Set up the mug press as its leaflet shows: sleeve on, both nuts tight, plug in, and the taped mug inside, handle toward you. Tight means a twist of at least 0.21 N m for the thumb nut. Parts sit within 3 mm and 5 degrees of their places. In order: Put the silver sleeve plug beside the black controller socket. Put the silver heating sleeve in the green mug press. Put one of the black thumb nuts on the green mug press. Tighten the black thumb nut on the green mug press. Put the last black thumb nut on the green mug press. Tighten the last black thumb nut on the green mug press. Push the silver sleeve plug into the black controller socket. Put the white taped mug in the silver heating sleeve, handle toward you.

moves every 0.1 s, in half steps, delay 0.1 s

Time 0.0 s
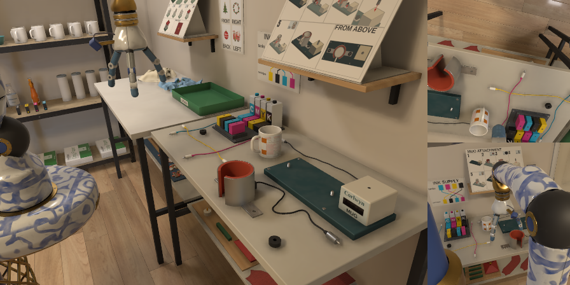C526 R439558467500600500484500599142t500418647i571541647m429541647e367494432

hold
B502499501
B506496504
B513493508
B520489512
B526486515
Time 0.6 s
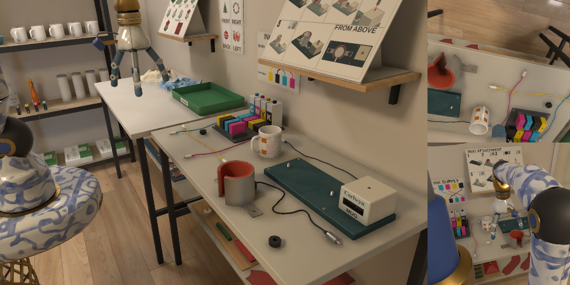C526 R443558467500600500482500598142t500418647i571541647m429541647e370494431

B532483519
B537480523
B541478525
B545476527
B547475528
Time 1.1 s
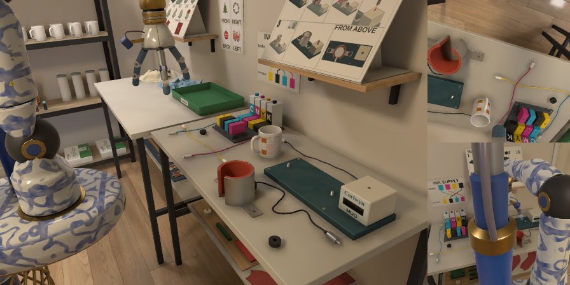C526 R460558468500600500474500597142t500418647i571541647m429541647e389494426

B549474529
B551473530
B550474529
B549474529
B546476527
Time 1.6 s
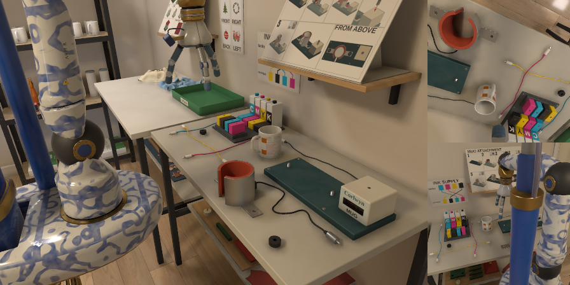C526 R483558471500600500464500593142t500418647i571541647m429541647e417494421

B544477526
B538480523
B534482520
B529484517
B523487514
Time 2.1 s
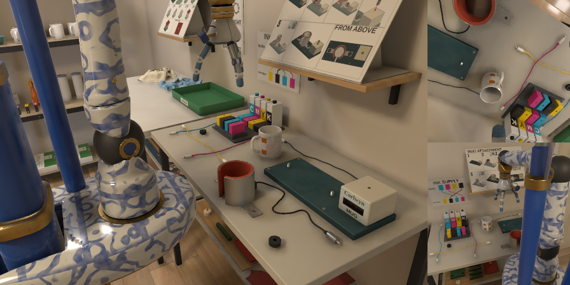C526 R501558475500600500456500590142t500418647i571541647m429541647e440494420

B516491510
B509495506
hold
hold
hold
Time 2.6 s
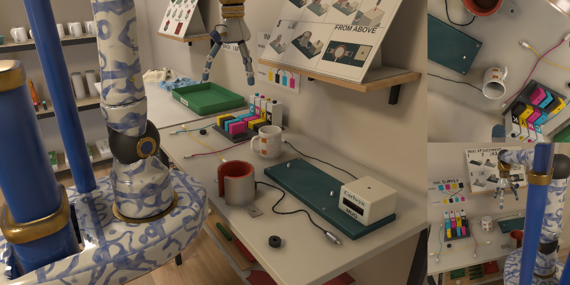C526 R506558476500600500454500589142t500418647i571541647m429541647e449494420

hold
hold
hold
R500502500
R500512500e500512500
R500528500e500530500
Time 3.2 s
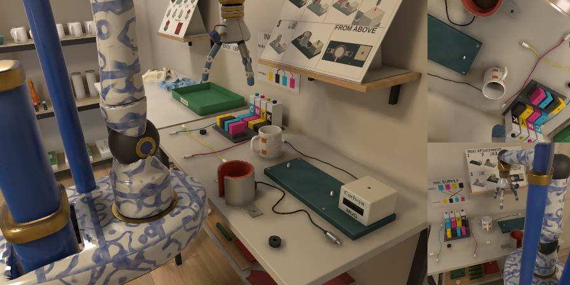C526 R506558476500600500454500589142t500418647i571541647m429541647e449494420

R500542500e500542500
R500550500e500544500
R500554500e500544500
R500548500e500544500
R500542500e500544500
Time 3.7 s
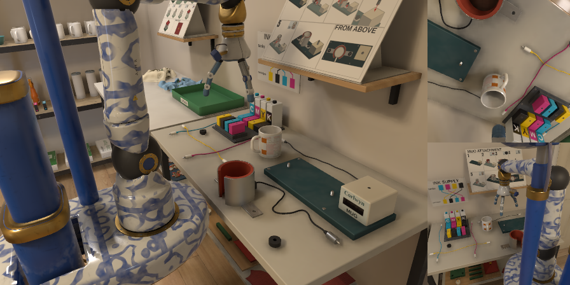C526 R506571476500600500454500589142t500418647i571541647m429541647e449503420

R500540500e500542500
R500542500e500542500
R500536500e500542500
R500520500e498536499
hold
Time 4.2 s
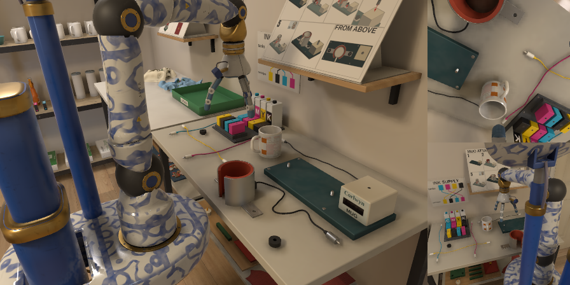C526 R506581476500600500454500589142t500418647i571541647m429541647e449515420

hold
hold
hold
hold
R503504492t500505500i495497500m505497500
R507508486498500499500t500511500i491495500m509495500
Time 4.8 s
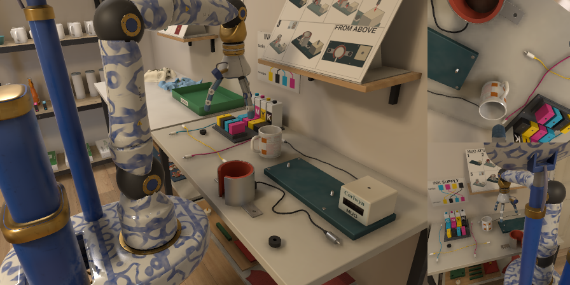C526 R506581476500600500454500589142t500418647i571541647m429541647e449517420

R513512482498500496500t500512500i490494500m510494500
R515514479t500510500i491495500m509495500
R517518473498500496500t500507500i491495500m509495500
R519520469496500495500t500505500i491495500m509495500
R520522468496500495500t500505500i491495500m509495500
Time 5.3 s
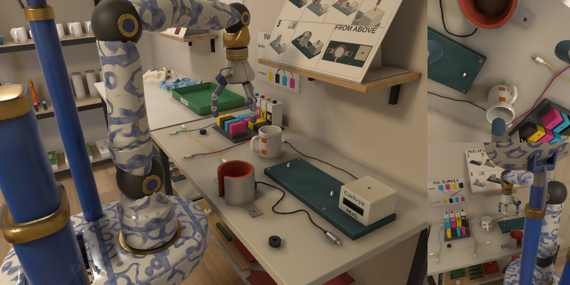C526 R510585470503600498454503589115t500434647i556532647m444532647e448517419

R522522464496502495500t500506500i491495500m509495500
R525524461496502495500t500507500i491495500m509495500
R523524463497500493500t500508500i490495500m509495500
R523524463497500493500t500508500i490494500m510494500
R523522460496500495500t500508500i490494500m510494500
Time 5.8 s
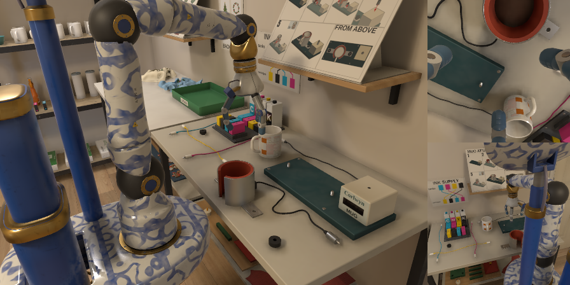C526 R516591462507600496455507589091t500442647i545526647m455526647e447517418

R523524463496500495500t500508500i490494500m510494500
R523524463497502493500t500508500i489494500m511494500
R523524463496502495500t500510500i489494500m511494500
R522522464496500495500t500512500i489494500m511494500
R523524463496500495500t500512500i495497500m505497500
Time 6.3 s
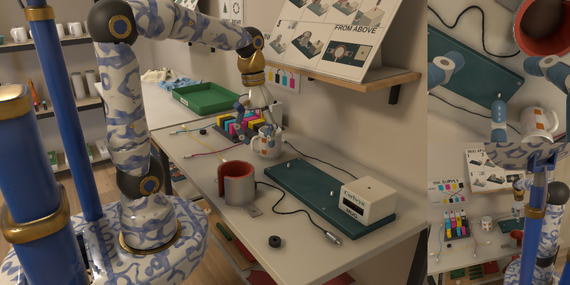C526 R522597452511599493456511589060t500455647i530517647m470517647e447517417

R523522463496500492500t500513499i496497499m504497499
R523524463t500504499i497498499m503498499
R522524464497500493500t500509497i486492495m514492495
R523524463497502493500t500502500i499500500m501500500
R522524462495502494500t500503501
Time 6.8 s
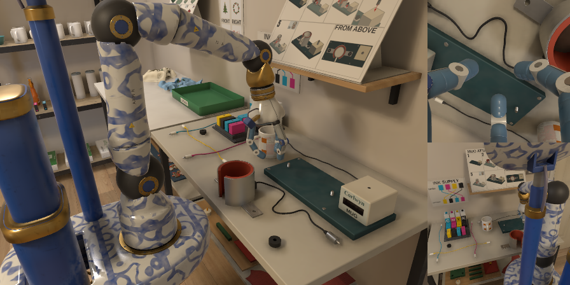C526 R529603443516598491456516589037t500469646i521512646m479512646e449517417

R523524463495500494500t500502501
R523524463497500493500t500506498i494496497m507496497
R523522463497500493500t500515494i481488490m520488490
R522522464496500495500t500500501i502501501m498501501
R522524464496502495500
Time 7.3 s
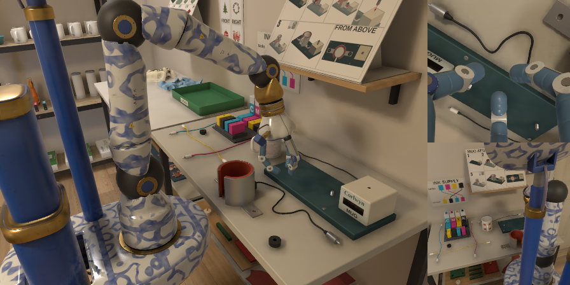C526 R535610432521597488458520588022t500478644i515509643m485509643e452517418

R523524463497502493500
R523524463497500493500t500497501
R522524462496500495500
R523524463496500495500
R522524464497500493500
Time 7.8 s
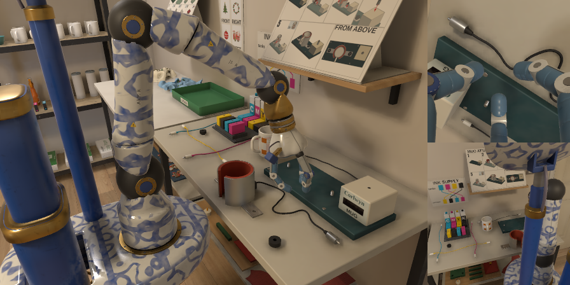C526 R542617422526595485459525588036t500474647i522513647m478513647e458518420

R523524463496500492500
R523522463
R523524463496502495500
R521524463497502493500
R518522467497500493500
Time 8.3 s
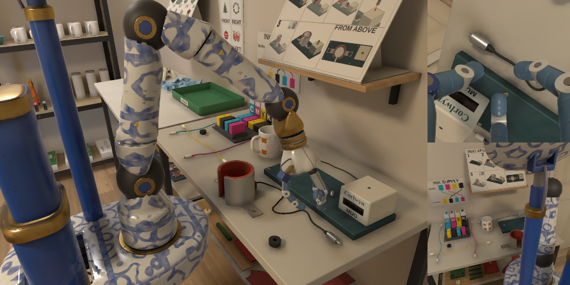C526 R548623413530594482461529587036t500474647i522513647m477513647e463519421

R519518469496500495500
R517516475
R512514479498500496500
R510510482
R506506487
